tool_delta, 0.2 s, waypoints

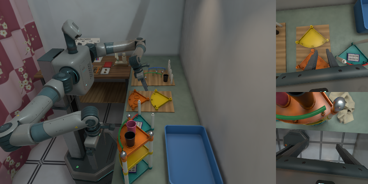R -211 774 547, 0 100 0, -14 0 -99, 128. L 47 826 1200, 34 94 1, 3 0 -100, 37. Base. Camera 1031, -1 59 81, 100 2 0

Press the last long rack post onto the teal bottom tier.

R500501501500500500500 L553388522501497499500 B500500500
